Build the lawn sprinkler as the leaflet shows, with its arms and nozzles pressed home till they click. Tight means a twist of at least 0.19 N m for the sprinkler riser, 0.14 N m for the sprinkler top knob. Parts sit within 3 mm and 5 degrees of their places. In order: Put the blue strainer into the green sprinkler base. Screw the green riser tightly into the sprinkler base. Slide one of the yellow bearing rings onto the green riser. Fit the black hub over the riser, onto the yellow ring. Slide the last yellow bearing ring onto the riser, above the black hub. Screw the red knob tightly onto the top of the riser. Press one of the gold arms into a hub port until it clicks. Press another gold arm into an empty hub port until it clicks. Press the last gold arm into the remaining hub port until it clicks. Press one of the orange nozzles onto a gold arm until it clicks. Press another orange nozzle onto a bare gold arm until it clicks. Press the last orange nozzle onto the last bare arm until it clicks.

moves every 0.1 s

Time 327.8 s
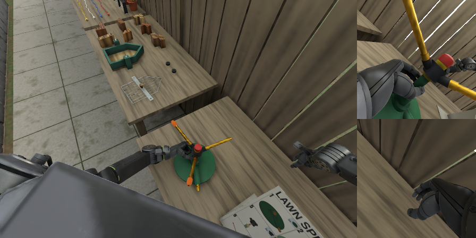C556 R621664299479597490581523554029t513519605i520560605m505560606r491534555l482533550e624575227 L519669312586504449449501414016t514475604i521447605m506447605r491464547l482465543e434624268

R538533444492549494500
R531528436493549495500
R525522430495549495500 Lt502481494m499508497
R521517427496548493500
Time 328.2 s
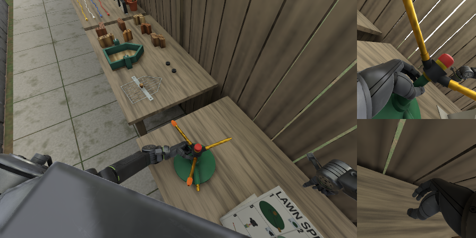C556 R633674279480598495598520498029t513519605i520560605m505560606r491534555l482533550e623577223 L519669312586504449449501414016t514475604i521447605m506447605r491464547l482465543e434624268

R519511425497547491500
R519505425497546488500
R522501426497540487500
R526499428498531488500
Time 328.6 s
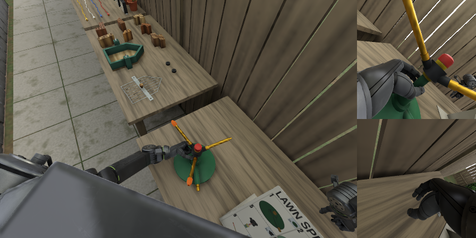C556 R642677253491600501584508447029t513519605i520560605m505560606r491534555l482533550e624576214 L519669312586504449449501414016t513475604i521447605m505446605r491464547l482465543e434624268

R531498430498520491500
R536498432499511495500
R539498433
R541498434
